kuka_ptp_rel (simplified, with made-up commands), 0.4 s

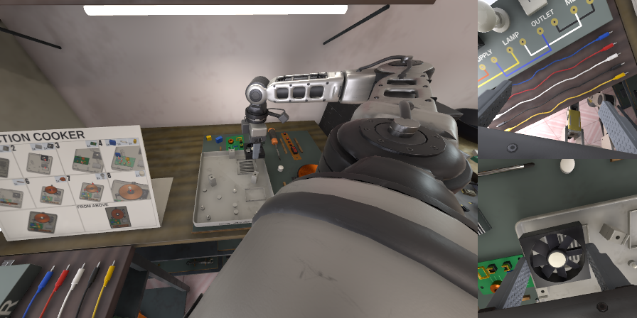R joints 85 95 -96 114 86 -80 -25, 319 -446 903, 0 0 -100, -70 72 0, 69. L joints -29 129 35 107 122 -80 35, 403 295 1081, 0 0 -100, 0 -100 0, 110. Torso joints 411. Base. Head -52 45. Camera 90 -64 1287, 44 -56 -71, -79 -62 0

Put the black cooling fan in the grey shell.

R: PTP_REL {A1 -3.49, A2 -4.52, A3 -2.27, A4 0.47, A5 -2.87, A6 4.93, A7 6.85}
R: GRIP(66.6)
